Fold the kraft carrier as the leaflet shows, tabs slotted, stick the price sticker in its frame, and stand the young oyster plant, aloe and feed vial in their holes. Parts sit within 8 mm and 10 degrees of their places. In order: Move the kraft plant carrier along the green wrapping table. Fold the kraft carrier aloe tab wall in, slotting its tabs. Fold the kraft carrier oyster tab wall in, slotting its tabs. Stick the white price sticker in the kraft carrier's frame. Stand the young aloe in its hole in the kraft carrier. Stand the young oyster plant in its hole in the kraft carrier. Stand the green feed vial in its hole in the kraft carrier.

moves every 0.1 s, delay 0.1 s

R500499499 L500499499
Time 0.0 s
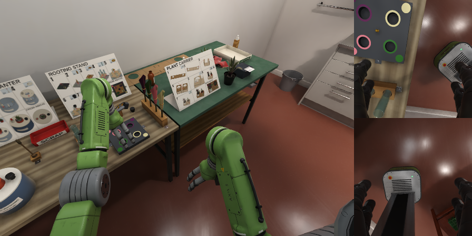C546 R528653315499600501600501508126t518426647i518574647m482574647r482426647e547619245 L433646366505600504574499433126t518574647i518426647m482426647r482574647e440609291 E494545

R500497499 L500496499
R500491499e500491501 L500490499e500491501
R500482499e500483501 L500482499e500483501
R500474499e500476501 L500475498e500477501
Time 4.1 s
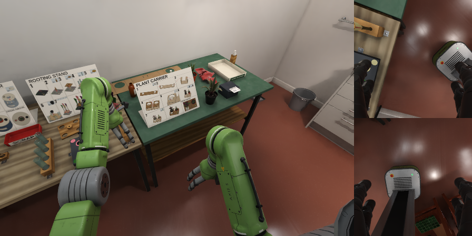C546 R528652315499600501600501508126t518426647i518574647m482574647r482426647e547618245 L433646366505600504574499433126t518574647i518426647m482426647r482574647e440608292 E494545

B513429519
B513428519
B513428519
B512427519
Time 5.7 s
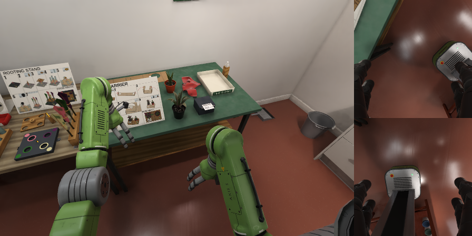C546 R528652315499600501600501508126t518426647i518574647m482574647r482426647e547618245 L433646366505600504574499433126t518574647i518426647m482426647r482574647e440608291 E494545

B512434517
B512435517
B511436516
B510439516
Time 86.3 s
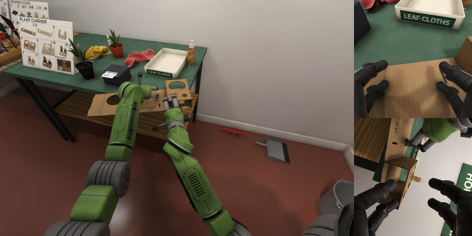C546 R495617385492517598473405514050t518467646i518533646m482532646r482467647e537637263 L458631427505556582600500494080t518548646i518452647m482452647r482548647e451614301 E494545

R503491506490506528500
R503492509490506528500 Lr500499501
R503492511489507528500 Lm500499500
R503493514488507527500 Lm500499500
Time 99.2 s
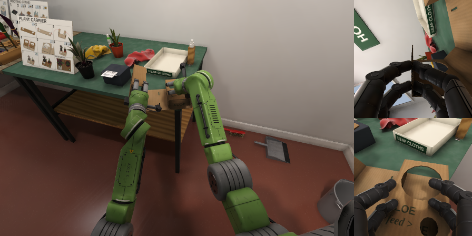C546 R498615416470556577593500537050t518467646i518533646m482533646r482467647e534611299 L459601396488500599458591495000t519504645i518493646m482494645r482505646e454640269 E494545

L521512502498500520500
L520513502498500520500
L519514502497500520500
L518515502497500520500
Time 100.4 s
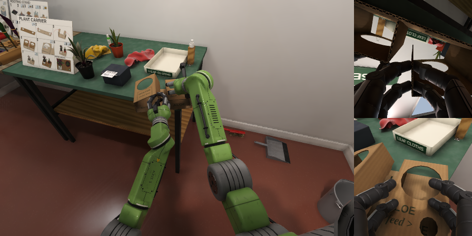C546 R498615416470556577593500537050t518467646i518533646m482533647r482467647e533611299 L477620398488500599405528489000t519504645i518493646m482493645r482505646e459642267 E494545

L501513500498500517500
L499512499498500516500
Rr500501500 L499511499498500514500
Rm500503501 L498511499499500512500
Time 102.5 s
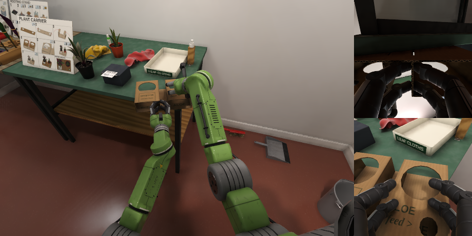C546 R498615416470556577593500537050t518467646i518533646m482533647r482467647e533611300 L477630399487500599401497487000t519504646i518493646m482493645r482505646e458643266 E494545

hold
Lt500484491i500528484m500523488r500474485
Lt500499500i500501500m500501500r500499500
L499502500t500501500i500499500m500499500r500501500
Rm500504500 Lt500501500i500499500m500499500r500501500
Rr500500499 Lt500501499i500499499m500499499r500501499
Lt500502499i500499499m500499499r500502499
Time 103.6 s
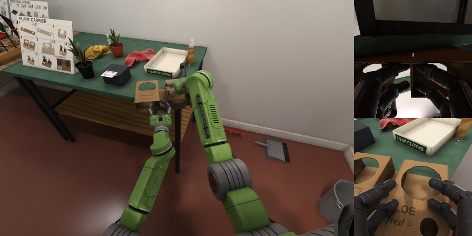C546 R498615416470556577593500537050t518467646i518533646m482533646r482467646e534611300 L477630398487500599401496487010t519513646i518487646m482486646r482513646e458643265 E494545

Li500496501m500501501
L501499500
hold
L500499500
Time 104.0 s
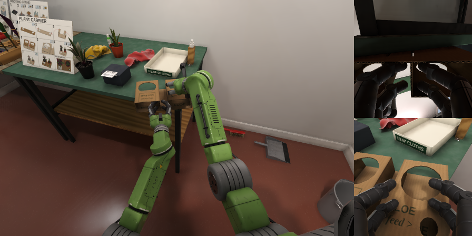C546 R498615416470556577593500537050t518467646i518533646m482533646r482467646e534611300 L477630398487500599401496487016t519515646i518483646m482484647r482515646e458643265 E494545

Rr500499501 Li500501500
Rm500503502 L499499500i500502500
L500499496
L501499489i500502500
L502500483
L502500482
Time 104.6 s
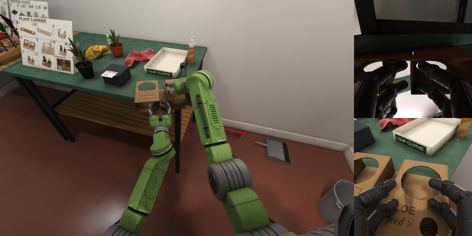C546 R498615416470556577593500537050t518467646i518533646m482533647r482467647e533611299 L477630396487500599401496487015t519515646i518484646m482484647r482515646e458644264 E494545

R499510501498501500500m500504501 L502500486
R498509503498502500500
R497509505499504500500r500499500
R495510508499506501500 L500500501
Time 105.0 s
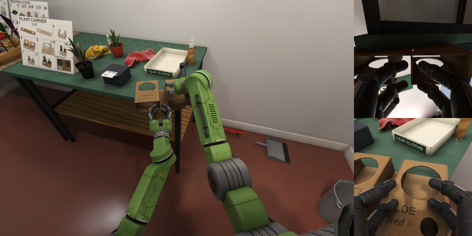C546 R498615416471557577593500535050t518467646i518533646m482533647r482467647e533611300 L478630391487500599401496487014t519515646i518484646m482484647r482515646e457645259 E494545

R494510509499507500500
R493510509499508500500
R493510509499508500500
R493510509499507501500r500499500
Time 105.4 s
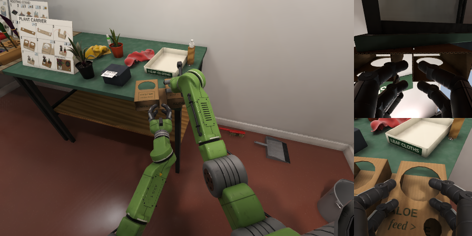C546 R496615420479557580596500526050t518467646i518533646m482535647r482467647e530609302 L478630391487500599401496487014t519515646i518484646m482484647r482515646e457645259 E494545

R493510509498507501500m500500501
R493510510498508500500m500498500
R492510510499508500500
R492510509499507501500m500496500
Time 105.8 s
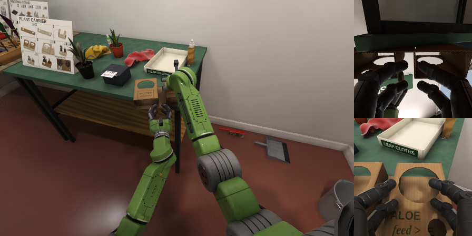C546 R494615423488557581599499516050t518467646i518533646m482537647r482467646e526606305 L478630391487500599401496487014t519515646i518484646m482484647r482515646e457645259 E494545

R492510509499507501500
R491510510499508501500m500494501r500500501
R491510510499508501500r500500501
R491510509499507500500m500493501
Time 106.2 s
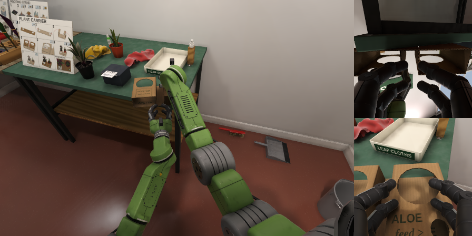C546 R491615427496557582600500505050t518467646i518533646m482537647r482467646e521603308 L478630391487499599401496487014t519515646i518484646m482484647r482515646e457645259 E494545

R492510508499506500500m500492500
R494510507500505501500m500491499
R496510504500504501500m500491499
R498510502m500490499
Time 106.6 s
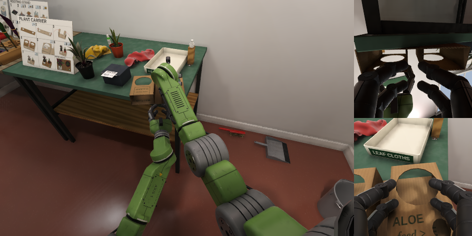C546 R489615430504557582600499496050t518467646i518533646m482536647r482467647e517598311 L478630391487500599401496487014t519515646i518484646m482484647r482515646e457645259 E494545

hold
Rm500490499
Rm500489499
hold
Rm500489499
L499501500
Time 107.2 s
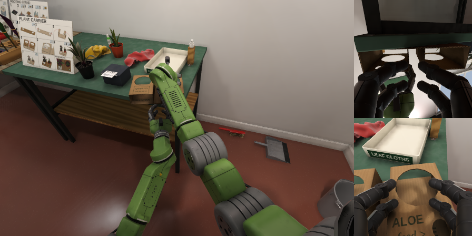C546 R488615431505557582600500494050t518467646i518533646m482534647r482467647e516598311 L478630391487500599401496487014t519515646i518484646m482484647r482515646e457645259 E494545

hold
Rm500490499
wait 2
R499498498 L490495500500500491500t500507500i500494500m500494500r500506500
R500486496 L481491499501500482500t500508500i500493500m500493500r500508500
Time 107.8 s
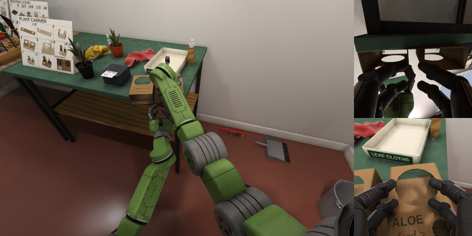C546 R488615431505557582600500494050t518467646i518533646m482533647r482467647e516598311 L478630391487500599401496487014t519515646i518484646m482484647r482515646e457645259 E494545

R500474494m500495499 L478488498501500476500
R501469493m500505500 L480487497501499475500
R501479494m500508500 L484486498500498474500i500498500m500498500
R501492497 L488488500499498474500
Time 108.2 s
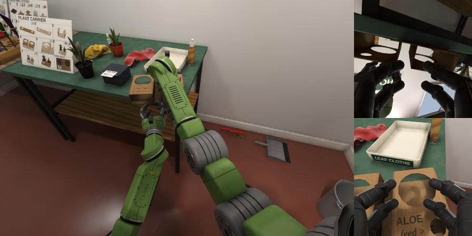C546 R488607428505557582600500494050t518467646i518533646m482525646r482467647e517595310 L470626390487502599404526487029t519523646i518478646m482478647r482523646e455645257 E494545

L492490502498497474500
L494490502498497474500
L496490502498497474500
L496490501498497474500
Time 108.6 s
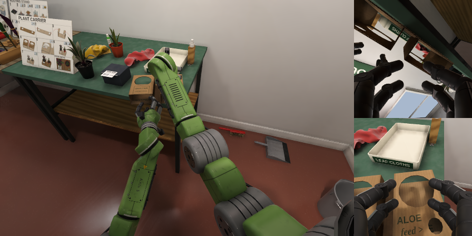C546 R488606428505557582600500494050t518467646i518533646m482532646r482467647e516594310 L466622391486510599421559483030t519523646i518477647m482477647r482523646e455643259 E494545

L496490501497497474500
L496490501497497474500
L496490502498498474500
L497490502498498474500
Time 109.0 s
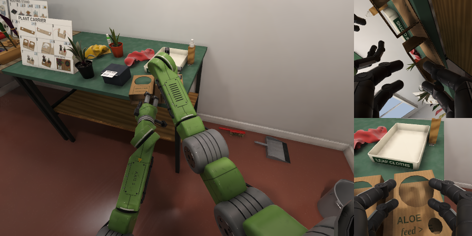C546 R488606428505557582600500494050t518467646i518533646m482532646r482467647e516594310 L464619392487518597449583478030t519523646i518477647m482477647r482523646e455641263 E494545

L496490502498497474500
L496489501497497474500
L496490501497497474500
L496490501498497476500
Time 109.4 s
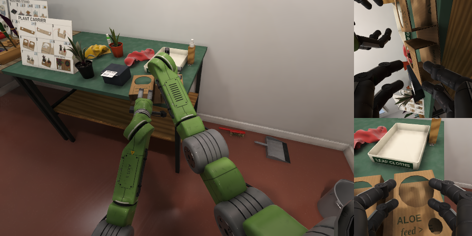C546 R488606428505557582600500494050t518467646i518533646m482532646r482467647e516594310 L463615393491525596483595474030t519523646i518477647m482477647r482523646e454638267 E494545

L498494501499498484500
L499497500
hold
hold
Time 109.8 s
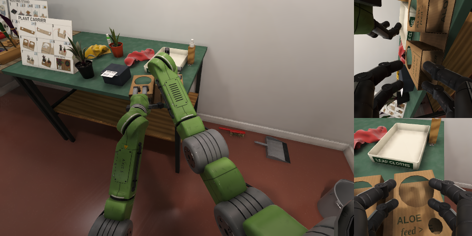C546 R488606428505557582600500494050t518467646i518533646m482532646r482467647e516594310 L462613393495529596507596472030t519523646i518477647m482477647r482523646e454636269 E494545

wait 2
R501499498 L501499498
R501498498
L501499498
hold
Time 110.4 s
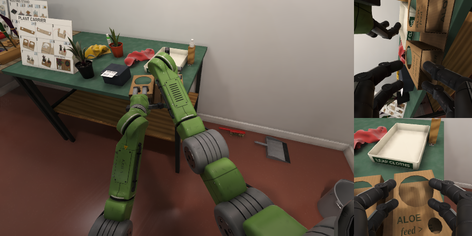C546 R489605428505557582600500494050t518467646i518533646m482532646r482467647e517594310 L462613393495529596507596472030t519523646i518477647m482477647r482523646e454637269 E494545

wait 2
R501498498 L500497499
R501492498e500492501 L500492499e500492501
R500484499e500483501 L501484499e500484501
R500476499e500476502 L501476499e500478502
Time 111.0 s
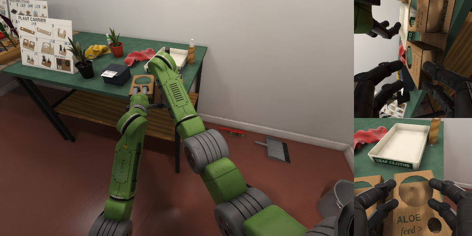C546 R489605427505557582600500494050t518467646i518533646m482532646r482467647e517594310 L462612393495529596507596472030t519523646i518477647m482477647r482523646e454636269 E494545

R500472498e500474502 L501472498e500476504
R501472498e500475502 L500472499e500476503
R501475499e500476502 L500476499e500476502
R501478499e500477502 L500478499e500477501
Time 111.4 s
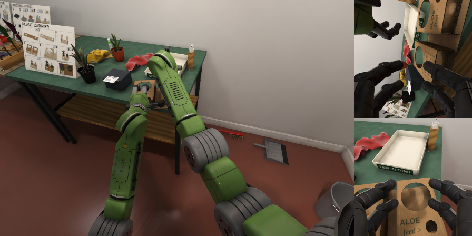C546 R489604428505557582600500494050t518467646i518533646m482532646r482467647e516593310 L462611393495528596507596472030t519523646i518477647m482477647r482523646e454636270 E494545

R500477499e500476502 L500477499e500477501
R500477499e500476502 L500477499e500477501
R500476499e500476502 L500477499e500477501
R501477498e500477502 L501478499e500477501
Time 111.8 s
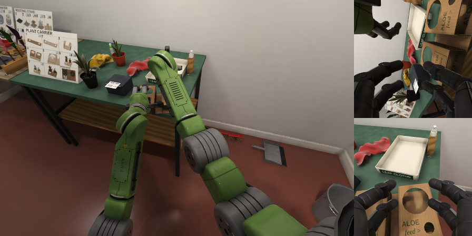C546 R489604428505557582600500494050t518467646i518533646m482532646r482467647e516593310 L462611393495528596507596472030t519523646i518477647m482477647r482523646e454636270 E494545

R501482498e500480501 L501482499e499479499
R501490499e500487501 L501489499e499486499
hold
L500499499
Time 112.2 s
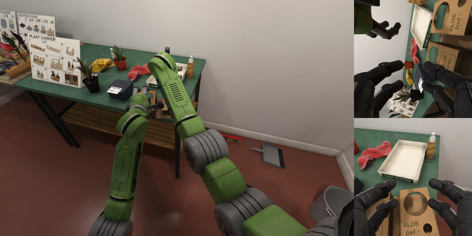C546 R489605428505557582600500494050t518467646i518533646m482532646r482467647e517594310 L462612393495528596507596472030t519523646i518477647m482477647r482523646e454636269 E494545

R500499499
hold
hold
B501502495
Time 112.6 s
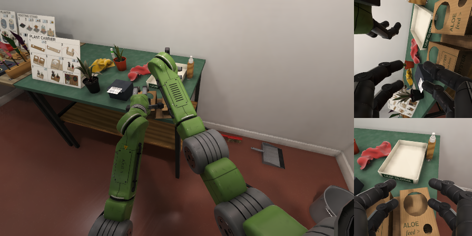C546 R489605428505557582600500494050t518467646i518533646m482532646r482467647e517594310 L462612393495529596507596472030t519523646i518477647m482477647r482523646e454636269 E494545

B505507483
B511515467
B517521451
B521526439
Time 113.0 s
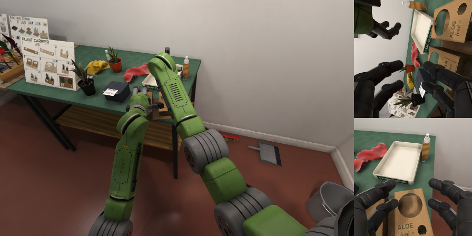C546 R488605428505557582600500494050t518467646i518533646m482532646r482467647e515594311 L461612393495528596506596472030t519523646i518477647m482477647r482523646e453636270 E494545

B524530430
B525532426
B525531427
B523527434
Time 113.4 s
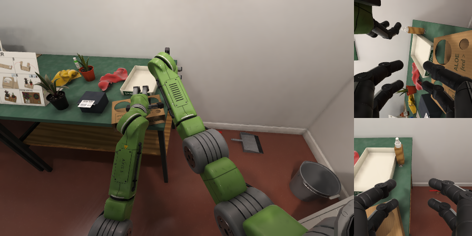C546 R489606428505557582600500494050t518467646i518533646m482532646r482467647e517594310 L462613393495529596507596472030t519523646i518477647m482477647r482523646e454636269 E494545

B519523443
B514518456
B509512473
B504505489
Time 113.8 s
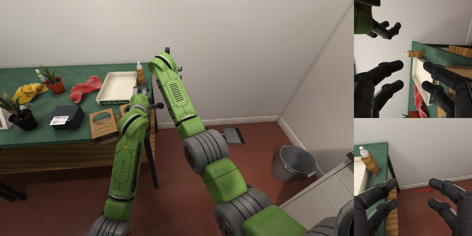C546 R489606427505558582600500494050t518467646i518533646m482532646r482467647e517594309 L462613393495529596507596472030t519523646i518477647m482477647r482523646e454636268 E494545

R501498497500500500500
R502498497
hold
hold
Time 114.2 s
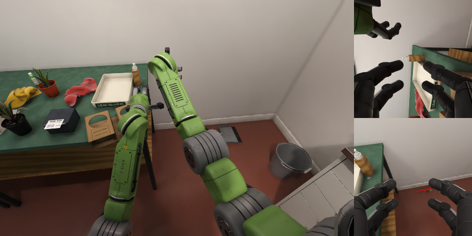C546 R489605427505557582600500494050t518467646i518533646m482532646r482467647e517594310 L462612393495528596507596472030t519523646i518477647m482477647r482523646e454636269 E494545

hold
hold
hold
hold
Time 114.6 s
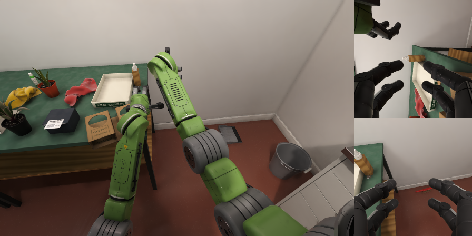C546 R489606428505558582600500494050t518467646i518533646m482532646r482467647e517594310 L462612393495529596507596472030t519523646i518477647m482477647r482523646e454636269 E494545

hold
hold
E511498
E537493
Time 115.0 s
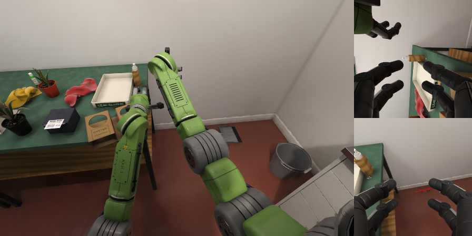C546 R489605428505558582600500494050t518467646i518533646m482532646r482467647e517594310 L462612393495528596507596472030t519523646i518477647m482477647r482523646e454636269 E494545

E572486
E605479
E627475
E633473
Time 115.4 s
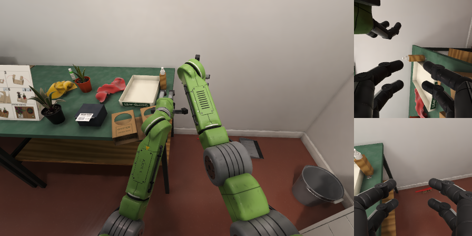C544 R533606424523558578596500472050t518467646i518533646m482532646r482467647e534595303 L499613396517529594500596471030t519523646i518477647m482477647r482523646e464637277 E507543

E623476
E595481
E559488
hold
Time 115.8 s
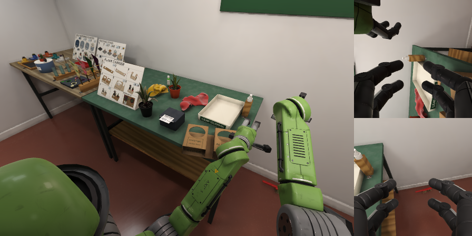C538 R625608381559558557569500428050t518467646i518533646m482532646r482467647e566597275 L581615373561529574486596475030t519523646i518477647m482477647r482523646e492639288 E536537

hold
hold
hold
hold
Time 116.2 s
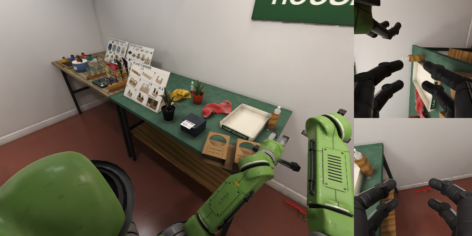C537 R639609367564558550562500421050t518467646i518533646m482532646r482467647e570597268 L596616364568529567483596476030t519523646i518477647m482477647r482523646e498640288 E542536

hold
L490502505
L479505513500500501500
L469508520499499501500
L463510524499499502500
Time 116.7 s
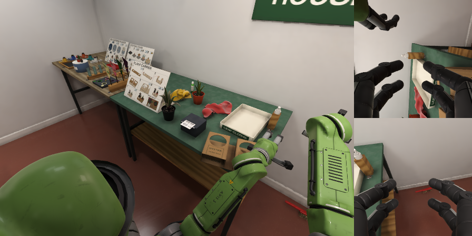C536 R639609367564558550562500421050t518467646i518533646m482532646r482467647e570597268 L590617368568529567482596476030t519523646i518477647m482477647r482523646e495641288 E542536

L459511526
L459511527499499502500
L459511526499499502500
L460511526499499502500
